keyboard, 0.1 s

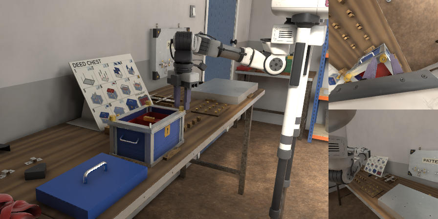R 70 299 1079, 1 100 1, 68 0 -73, 36. Base. Camera 445, 1 28 96, 100 -2 0

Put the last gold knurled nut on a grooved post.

> d1 r7 w9 q1
